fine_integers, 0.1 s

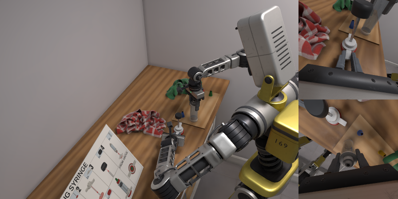R 439 -35 116, 0 -1 -100, 96 -26 0, 45. L 416 129 25, 45 -72 -53, -85 -53 0, 17. Base. Camera -255 816 1036, 62 -48 -62, -66 -75 -8
43892,-3475,11614,24920,19045,-124,4455,41559,12871,2532,20967,-11647,11634,1703,0,0,0

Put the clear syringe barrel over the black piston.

43921,-3253,14314,24325,19796,-121,3852,41562,12876,2495,20970,-11663,11591,0,1,1,3
